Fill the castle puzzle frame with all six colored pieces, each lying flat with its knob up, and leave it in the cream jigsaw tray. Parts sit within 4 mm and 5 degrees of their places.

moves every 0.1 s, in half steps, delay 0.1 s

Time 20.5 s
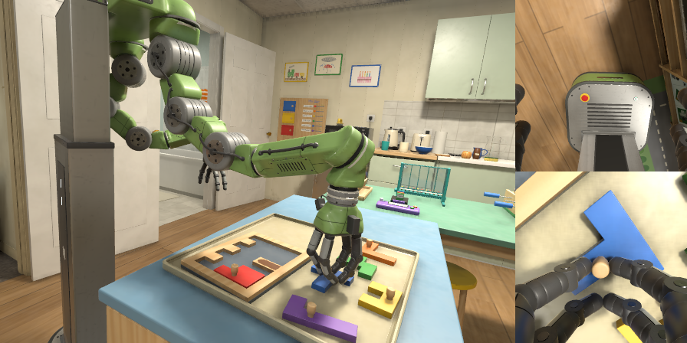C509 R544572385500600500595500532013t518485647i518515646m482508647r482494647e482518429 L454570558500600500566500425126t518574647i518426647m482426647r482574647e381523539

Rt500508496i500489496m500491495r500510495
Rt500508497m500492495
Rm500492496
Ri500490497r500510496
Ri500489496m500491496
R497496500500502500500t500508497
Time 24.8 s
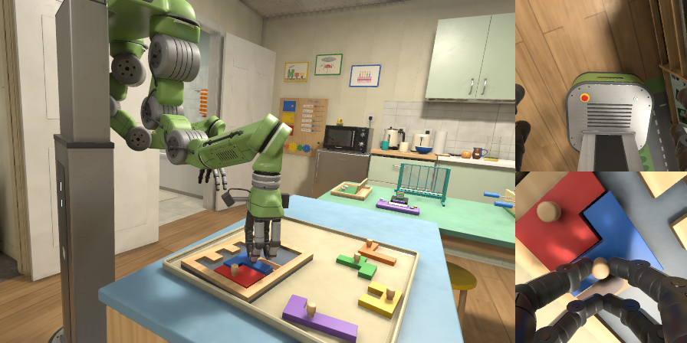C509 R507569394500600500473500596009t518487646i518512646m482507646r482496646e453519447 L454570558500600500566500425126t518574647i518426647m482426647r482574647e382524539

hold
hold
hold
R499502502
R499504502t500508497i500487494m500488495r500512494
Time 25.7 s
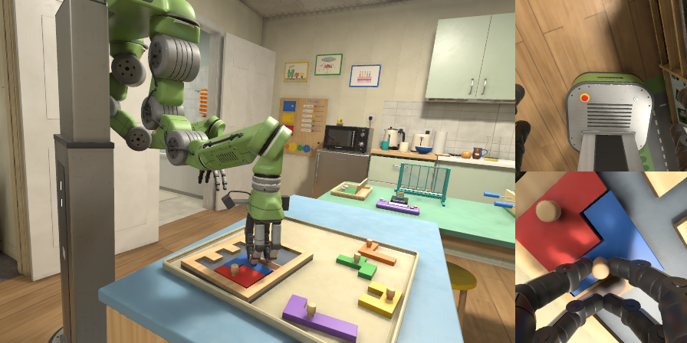C509 R507570394500600500472500596011t518486647i518514646m482508646r482495646e453520447 L454570558500600500566500425126t518574647i518426647m482426647r482574647e382524539

Rt500498500i500502500m500502500r500498500
Rt500495500i500505500m500507500r500493500
Rt500495500i500506500m500509500r500488500
Rt500497500i500503500m500508500r500489500
hold
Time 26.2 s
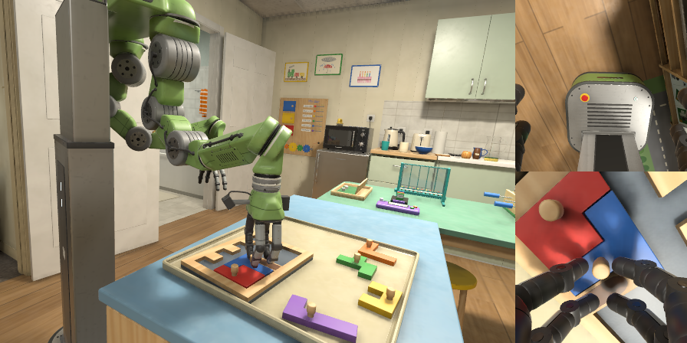C509 R507570393500600500472500596021t518481647i518518647m482514646r482488646e453520447 L454570558500600500566500425126t518574647i518426647m482426647r482574647e382524539

R497492500
R497478500
R501466498500502500500m500501500r500499500
R508464496501506498500
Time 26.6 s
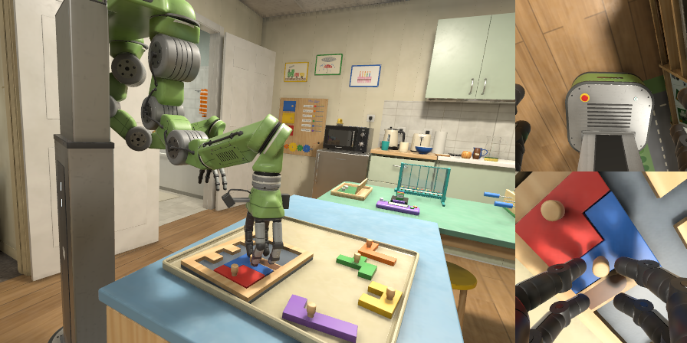C509 R507568393501600500472500596023t518480647i518520647m482519646r482481646e453519447 L454570558500600500566500425126t518574647i518426647m482426647r482574647e382524539

R524470491502516497500
R547482481502530494500
R573492470500544490500
R595496461501558486500
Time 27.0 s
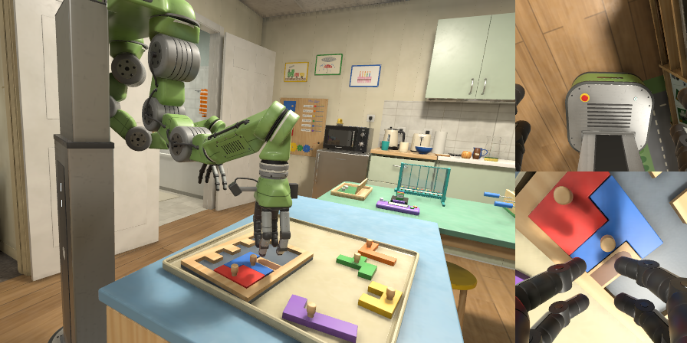C509 R513563391503600501484500599023t518480647i518520647m482519646r482481646e457517443 L454570559500600500566500425126t518574647i518426647m482426647r482574647e382524539

R608496457498566483500
R614494456496572482500
R613494458493572482500
R611494459492572481500
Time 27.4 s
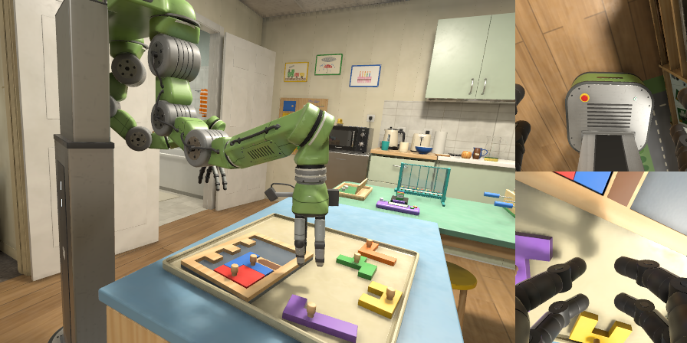C509 R535562382511599497529500596023t518480647i518519647m482519646r482480646e470517433 L454570558500600500566500425126t518574647i518426647m482426647r482574647e382524539

R610494461489570482500
R607494461488570483500
R595498467487562488500
R577506475490550490500
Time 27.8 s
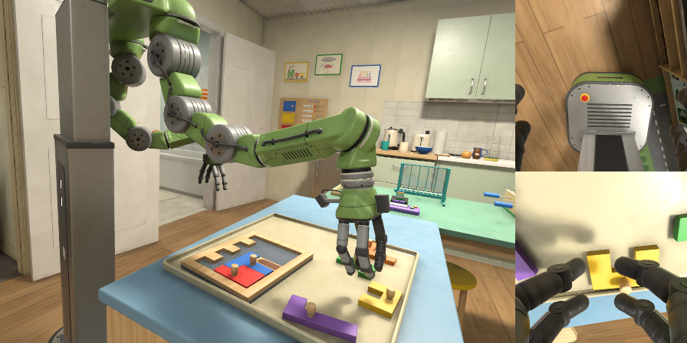C509 R558562373516597483572500570023t518480647i518519647m482520646r482480646e486512428 L454570558500600500566500425126t518574647i518426647m482426647r482574647e381524539

R552512484492534491500
R526514492495518494500
R508512496495508496500
hold
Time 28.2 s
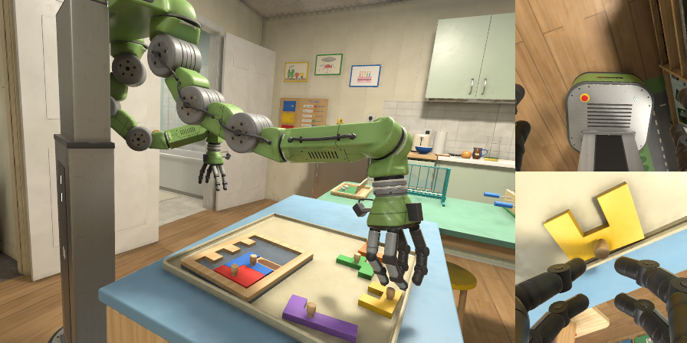C509 R570564369514595474588500548023t518480647i518519647m482520646r482480646e495505426 L454570558500600500566500425126t518574647i518426647m482426647r482574647e381524539

R497502500
hold
hold
R497502500
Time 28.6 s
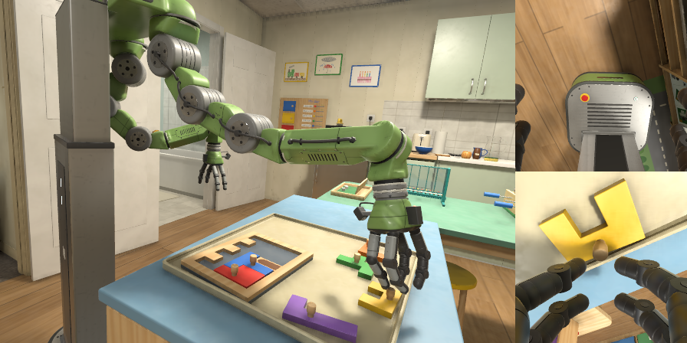C509 R571565369515595472588500547023t518480647i518519647m482520646r482480646e495506426 L454570559500600500566500425126t518574647i518426647m482426647r482574647e381524539

R496508502t500504500i500497500m500498500r500502500
R496518502t500506500i500495500m500496500r500505500
R496522502t500506500i500495500m500496500
R497518500t500506500i500495500m500496500r500505500
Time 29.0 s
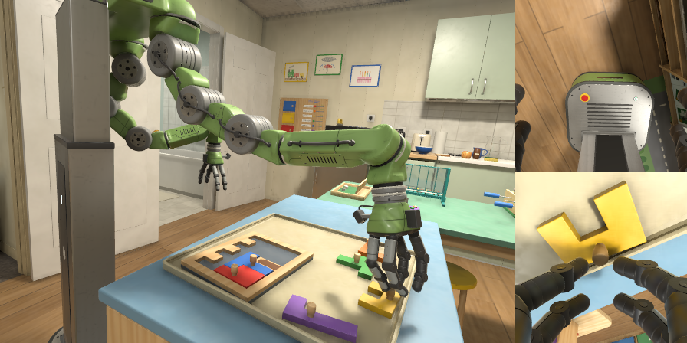C509 R571568369515595472588500547018t518483647i518517647m482518646r482482646e495506426 L454570558500600500566500425126t518574647i518426647m482426647r482574647e381524539

R497512500t500506500i500495500m500496500r500505500
Rt500501499i500499500m500496500r500505500
Rt500500499m500496500r500505500
Ri500500499m500496500r500505500
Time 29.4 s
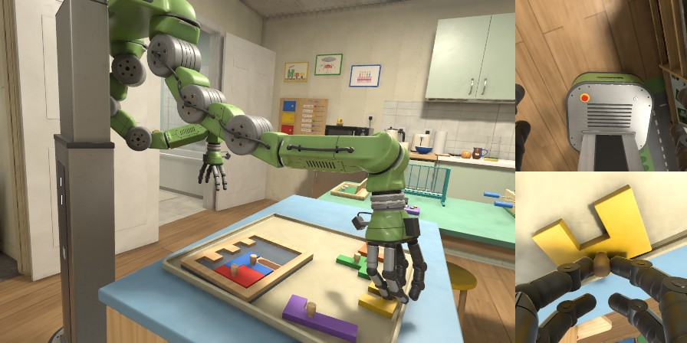C509 R571570369515595472588500547011t518487648i518515647m482513646r482488647e495507426 L454570558500600500566500425126t518574647i518426647m482426647r482574647e381524539

Rm500496500r500505500
Rm500495500r500505500
R497498500m500495500
Rm500495500
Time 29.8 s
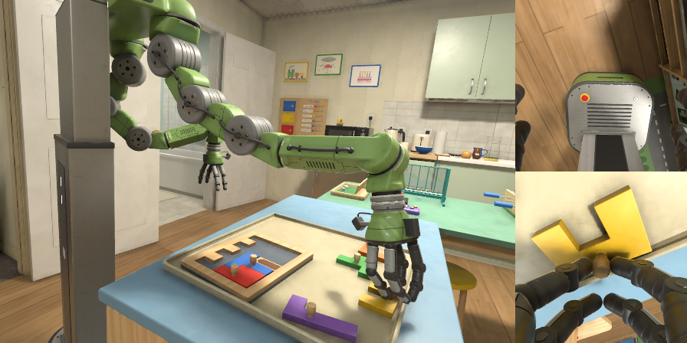C509 R571571369515595472588500547013t518486647i518515647m482509647r482494647e495507426 L454570558500600500566500425126t518574647i518426647m482426647r482574647e381524539

Rt500505498i500493498m500495497r500506497
Rt500509496i500487495m500489494r500513493
Rt500512495i500483493m500485492r500517491
Rm500485492
R497496500502500501500
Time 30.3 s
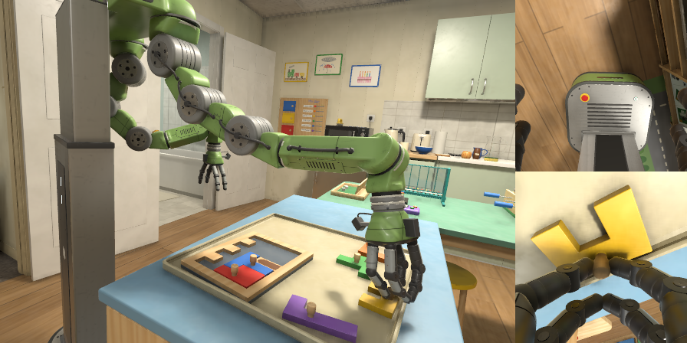C509 R571571369515595472588500547009t518488646i518513646m482506646r482495646e495507426 L454570558500600500566500425126t518574647i518426647m482426647r482574647e381524539

R497494500
R497482500
R497468500
R496452499
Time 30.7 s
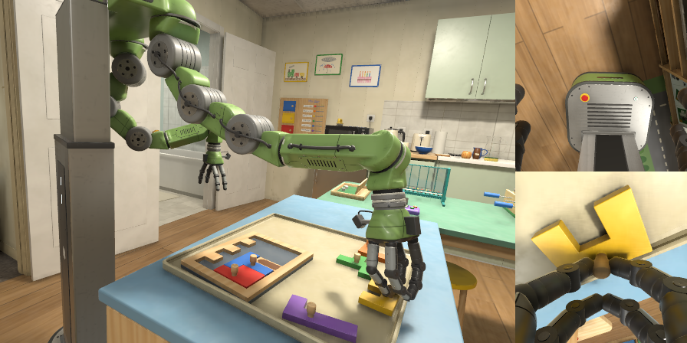C509 R571569369514595473588500547009t518488646i518514646m482506646r482495646e496506426 L454570558500600500566500425126t518574647i518426647m482426647r482574647e381524539

R489442502
R471446508
R449460514
R421480521
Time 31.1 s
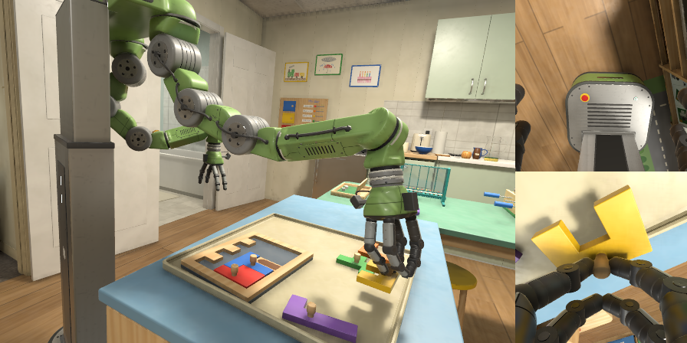C509 R567559370515595473588500547009t518488646i518514646m482506646r482495646e493507427 L454570558500600500566500425126t518574647i518426647m482426647r482574647e381524539

R402492526
R390500532
R387500532
R386500531
